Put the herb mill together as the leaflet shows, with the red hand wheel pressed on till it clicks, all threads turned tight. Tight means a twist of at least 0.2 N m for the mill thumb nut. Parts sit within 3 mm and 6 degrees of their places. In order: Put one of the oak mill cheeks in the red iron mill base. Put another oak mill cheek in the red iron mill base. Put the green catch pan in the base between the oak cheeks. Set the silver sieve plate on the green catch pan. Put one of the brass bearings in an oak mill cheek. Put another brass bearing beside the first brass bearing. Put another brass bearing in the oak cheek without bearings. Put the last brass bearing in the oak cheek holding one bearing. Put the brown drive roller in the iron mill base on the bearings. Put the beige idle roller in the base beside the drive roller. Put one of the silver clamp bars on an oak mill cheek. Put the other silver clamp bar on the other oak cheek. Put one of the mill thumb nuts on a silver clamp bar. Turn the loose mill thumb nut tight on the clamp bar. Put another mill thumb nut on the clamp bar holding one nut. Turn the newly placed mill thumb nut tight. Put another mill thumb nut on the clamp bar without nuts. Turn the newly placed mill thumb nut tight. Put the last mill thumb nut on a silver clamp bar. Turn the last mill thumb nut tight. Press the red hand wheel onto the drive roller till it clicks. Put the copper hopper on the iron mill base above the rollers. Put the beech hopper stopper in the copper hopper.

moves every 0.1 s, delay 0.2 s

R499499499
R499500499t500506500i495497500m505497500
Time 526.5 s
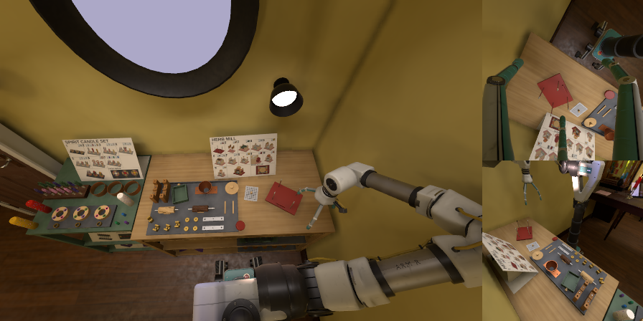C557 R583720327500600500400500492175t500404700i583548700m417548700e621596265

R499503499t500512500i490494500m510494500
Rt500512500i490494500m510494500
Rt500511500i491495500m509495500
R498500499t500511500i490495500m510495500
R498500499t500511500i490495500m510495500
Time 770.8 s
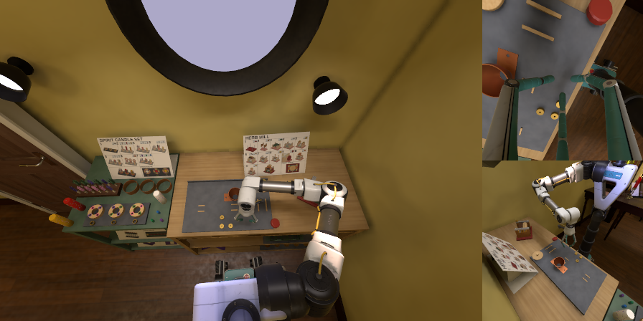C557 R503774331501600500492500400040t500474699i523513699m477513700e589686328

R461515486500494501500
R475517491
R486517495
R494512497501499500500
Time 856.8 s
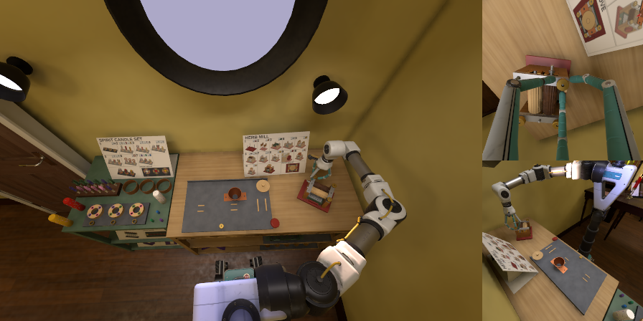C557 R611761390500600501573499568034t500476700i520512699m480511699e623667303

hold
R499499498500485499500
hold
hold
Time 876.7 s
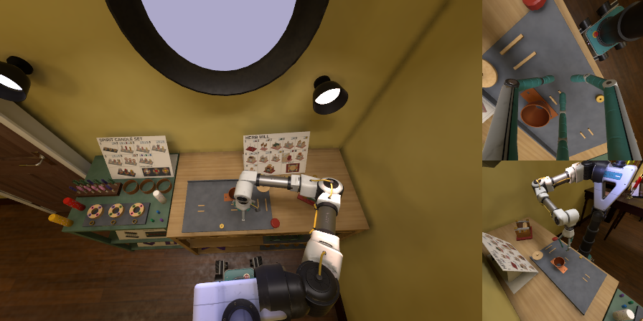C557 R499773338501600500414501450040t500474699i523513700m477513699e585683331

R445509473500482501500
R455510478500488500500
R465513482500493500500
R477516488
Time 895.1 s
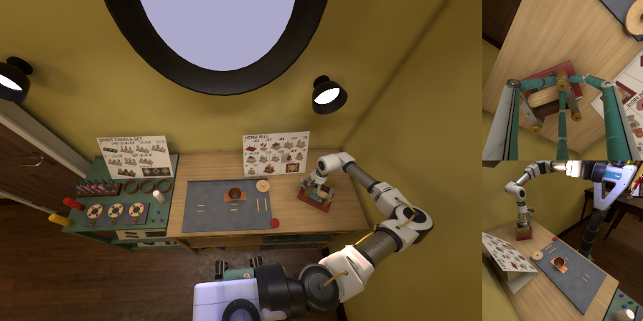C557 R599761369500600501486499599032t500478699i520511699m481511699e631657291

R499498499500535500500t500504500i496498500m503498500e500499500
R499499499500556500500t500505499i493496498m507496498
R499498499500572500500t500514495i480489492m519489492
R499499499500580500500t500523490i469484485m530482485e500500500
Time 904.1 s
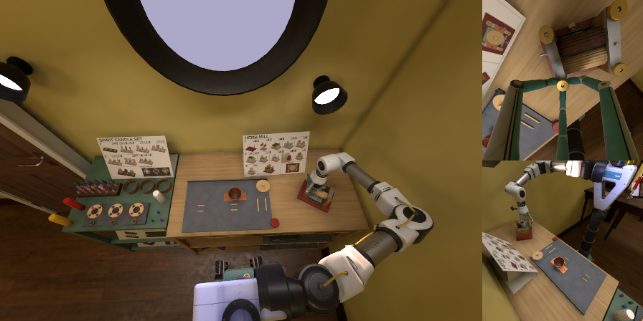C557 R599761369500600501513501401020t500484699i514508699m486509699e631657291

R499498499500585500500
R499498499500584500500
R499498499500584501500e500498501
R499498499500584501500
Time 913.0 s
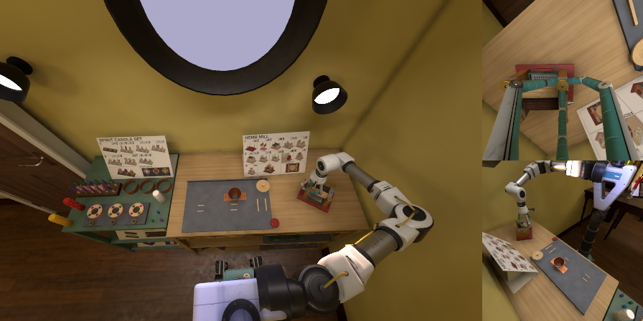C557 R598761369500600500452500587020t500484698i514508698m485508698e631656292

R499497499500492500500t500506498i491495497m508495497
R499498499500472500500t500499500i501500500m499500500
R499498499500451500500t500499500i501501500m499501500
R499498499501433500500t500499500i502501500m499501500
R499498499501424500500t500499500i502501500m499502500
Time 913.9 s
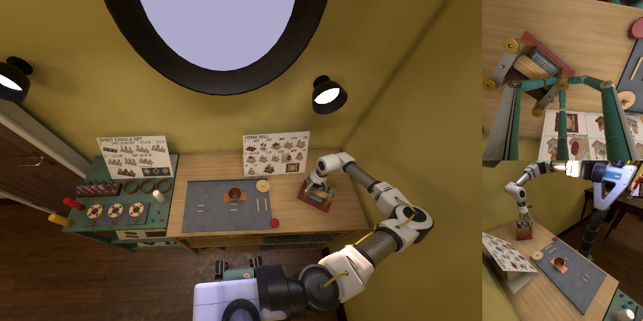C557 R598761369499600501403499524027t500480698i517511699m483510699e631657292

R499498499500418500500t500499500i502501500m498501500
R499498499500419500500t500498500i503501500
R499499499500418500500t500497501m498502501e500500500
R499499498501419499500t500498501
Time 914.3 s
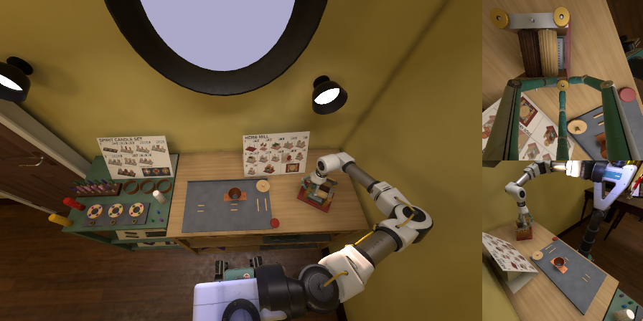C557 R599761369500600500418500442028t500480698i517511699m482510699e631657292

R499498499501418499500
R499498498501419499500
R498498498500419500500e500501500
R498499499500419500500
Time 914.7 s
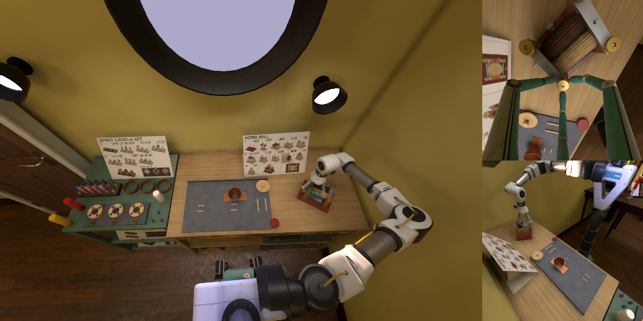C557 R599762369500600501491501400034t500477699i520512699m480512700e631657292

R498498499500418500500
R499498499500418500500
R499498499500418499500e500500500
R499499498500419499500
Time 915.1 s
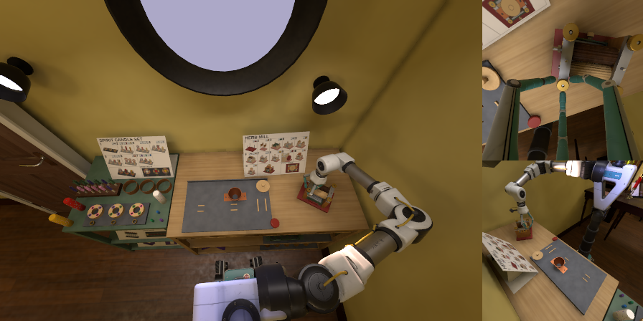C557 R598762369500600500569500428034t500477699i520512699m480512700e631657292

R499499498500419499500
R499499499500419500500
R499498499500418500500e500498501
R499499499500422500500
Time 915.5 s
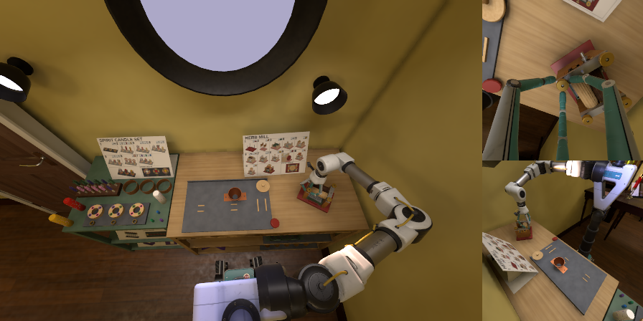C557 R598762369500600500600500506034t500477699i520512699m480512700e631658292

R499498499500442500500
hold
R499498499500485500500
hold
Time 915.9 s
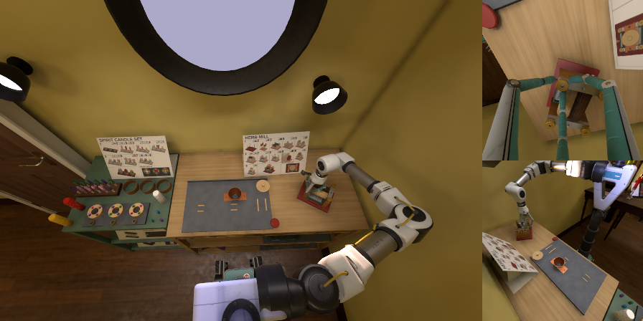C557 R598761369500600500564500576034t500477699i520512699m480512700e631657292

hold
hold
hold
R499499498500501500500t500503500i499499501m503498500
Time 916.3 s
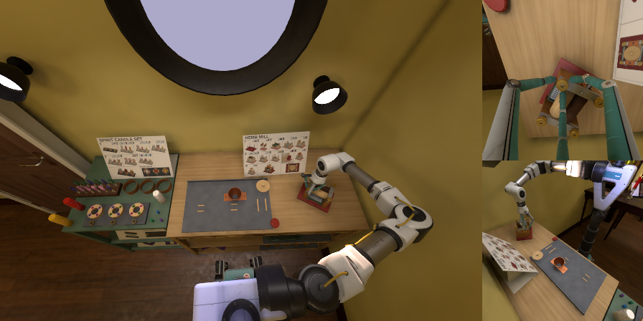C557 R599761369500600500554500584034t500477699i520512699m480512700e631657292

R499499498500503500500t500505500i494496501m505497500
R499499498500508500500t500505500i492495500
R499499498500515500500t500505500i495497500m505497500
R499499499500530500500t500501500i498499499m501499499
R499499499500545500500t500513496i482490493m518489493
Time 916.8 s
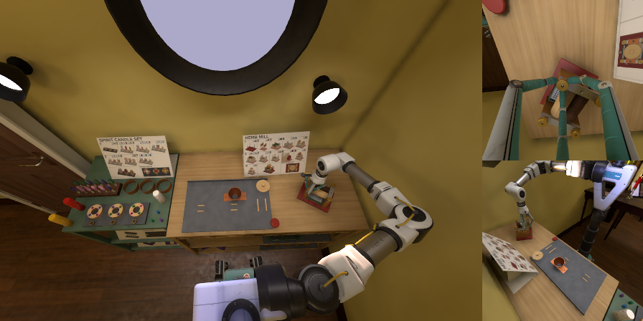C557 R599761369500600500557500582025t500481700i516509700m484510700e631657292

R499499499500557500500t500525490i466482484m532480484
R499498499500563500500t500523491i469484486m529482487
R499498498500565500500t500521492i471485487m527482487
R499498498500565500500e500497501
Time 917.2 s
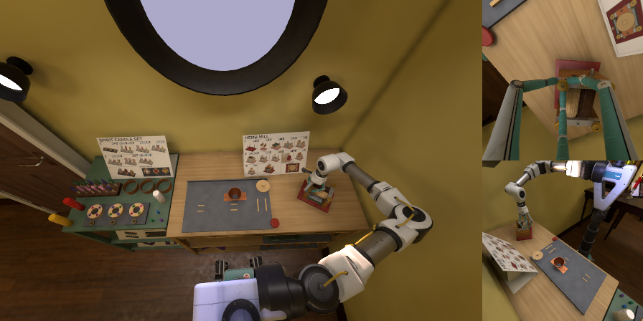C557 R599762369500600500588500548020t500483699i514508699m486509699e631657292

R499498498500566500500
R499498498500566500500i471485487
R499498498500566500500
R499498498500566500500
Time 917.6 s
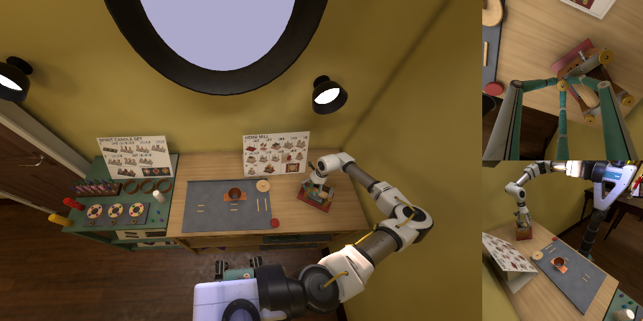C557 R599761369500600500599500490020t500484699i514508699m486509699e631656292

R499498498500566500500
R499498498500564500500
R499498499500555500500
R499498499500545500500
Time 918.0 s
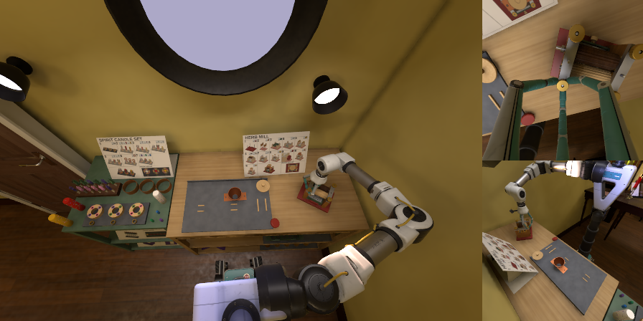C557 R599761369500600500570500428020t500483699i514508699m486509699e631657291

R499498499500536500500
R498498498500532500500e500499500
R498498498500530500500
R498498498500530500500
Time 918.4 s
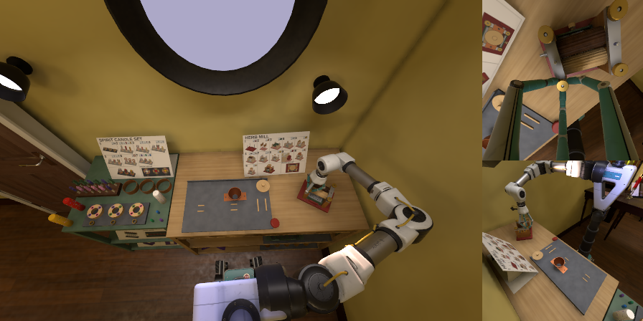C557 R599761369500600500519500402020t500484699i514508699m485509699e631657291

R498498499500529500500
R499498499500529500500
R499498499500529500500
R499498499501530500500
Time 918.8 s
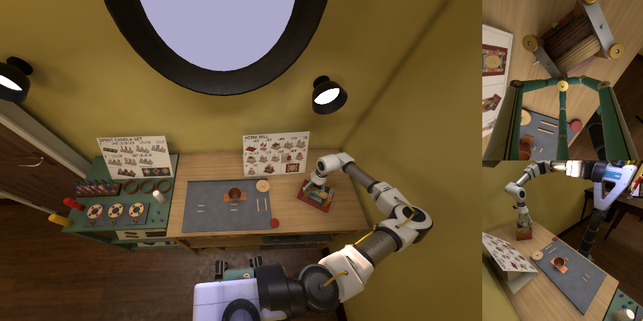C557 R599762369500600500488500401020t500484699i514508699m486509699e631657292

R498498499501530500500
R498498499501530500500
R498498499500529500500
R498498499500529500500e500498500
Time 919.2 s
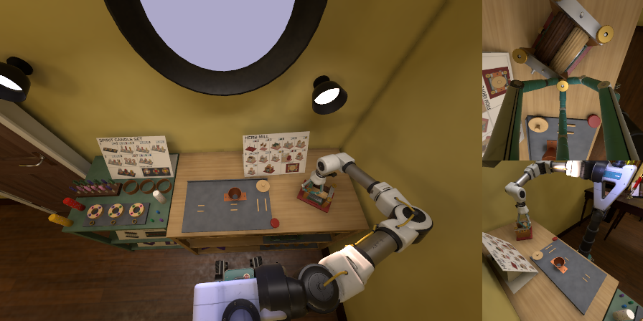C557 R599762369500600501457500410020t500484699i514508699m486509699e631657291

R499498499500529500500
R499498499500529500500i470486486
R499498499500530500500
R499498499500530500500t500522492i468485485m529481486
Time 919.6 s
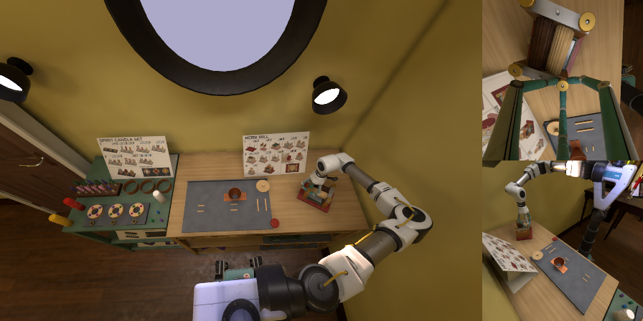C557 R598762369500600500432500427020t500484699i515508699m486509699e631657292

R498498499500530500500t500525490i464483482m532478483
R498498499500528500500t500528488i460481479m536476480
R498498499500523500500t500529488i458482479m537473479
R498498499500518500500t500530487i457483478m536471478
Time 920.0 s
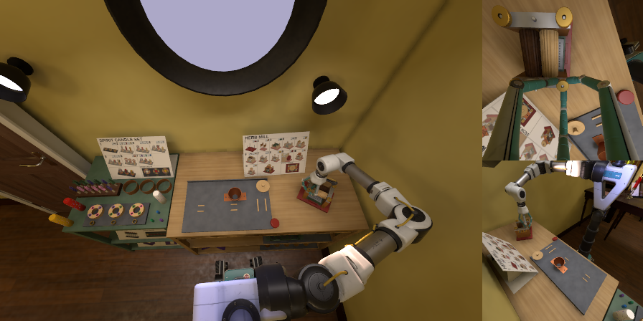C557 R599762369500600500412500452020t500484698i515506699m487511699e631657292

R498497499500514500500t500530487i455485477m535468478
R498497499501511500500i454486477m534467478
R498497499501510500500i453487477m534466478
R498498499501510500500m534465477
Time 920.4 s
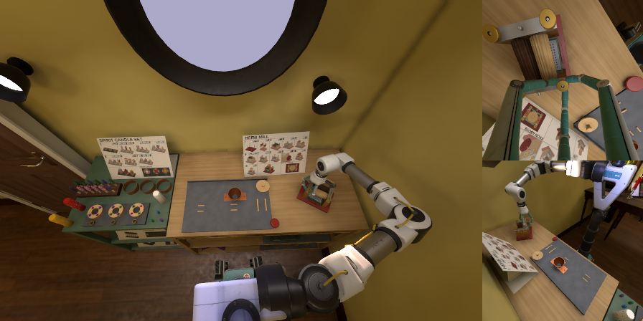C557 R598762369500600500405500470019t500485698i516504699m489513699e631658292

R498498499500510500500i453488476
R498498499500510500500
R498497499500510500500i452489476m534464477
R499498499500498500500
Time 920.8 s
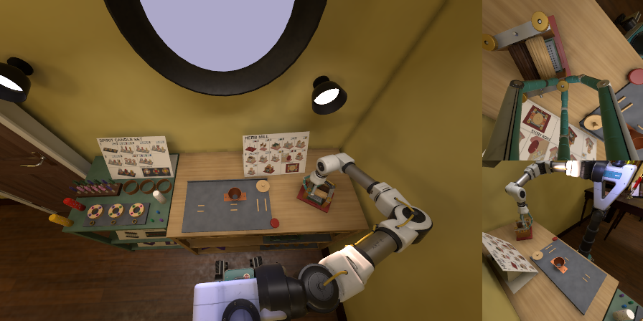C557 R598762369500600501402500480019t500484698i515505699m488512699e631658291

Rm533463477
Rt501531487i452489477
hold
hold
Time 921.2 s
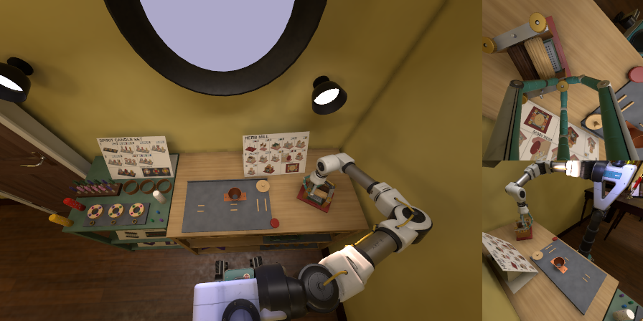C557 R598762369500600500402500481019t500484698i514506699m487511699e631658292

R499498500501503500500i453488476m536464475
R499498500501506500500
R499498500501509500500
R498498501500511500500t501532486i454486476m539465474
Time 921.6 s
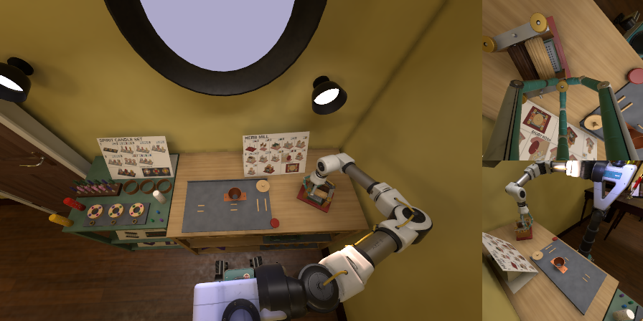C557 R599762369500600500402500481019t500484698i512508699m484510699e631658292

R498498501500512500500
R499498501500512499500
R499498501500510499500i453486476m540464474
R499498501500507500500
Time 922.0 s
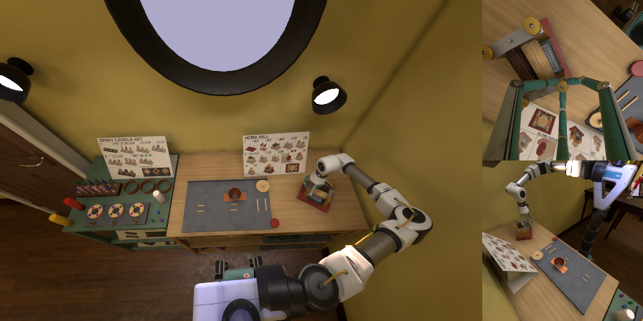C557 R598762369499600500400500491019t500484698i512508699m484510699e631658291

R499498501500505500500
R499498501501505500500
hold
R499499498500505500500i484472486m538468475
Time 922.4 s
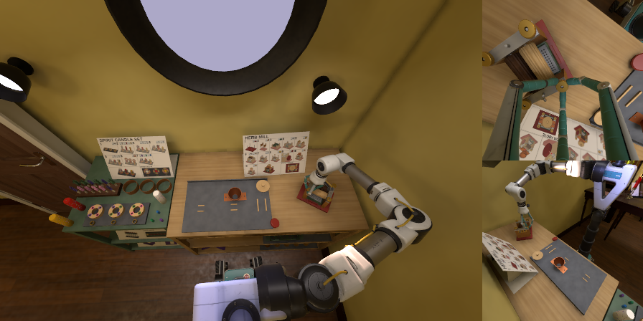C557 R598762369500600500400500498020t500484698i507514698m485509699e631658292

R495497496500506500500t500527490i504484500m530500489
R493497496500508500500t500496504i536509516m493519508
R490496496500509500500i534514516
R489496496500507500500i528511511
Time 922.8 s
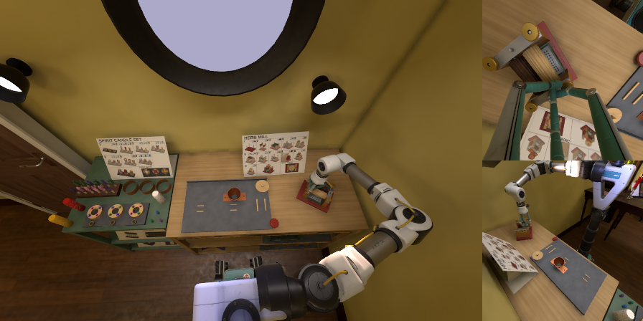C557 R599763369500600501400500505020t500495694i478495685m497479690e629658290

Rt500494502i530513511m496519505
Ri533517511
Ri537522512m505509500
Ri542526513m504507501
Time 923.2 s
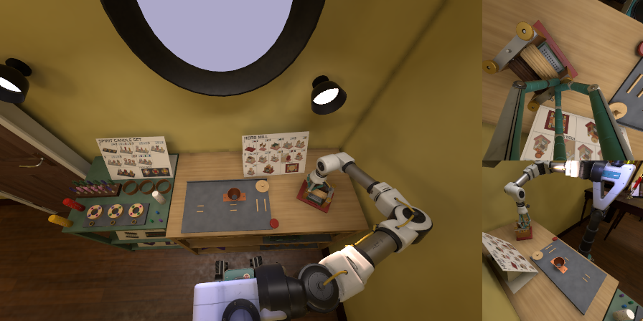C557 R598762369501600502401500513015t500486699i490492690m484500699e629658290

R498497497500500500500i546529513m502505500
Ri550532513m501501500
Ri553534512
Ri551533512m499499500
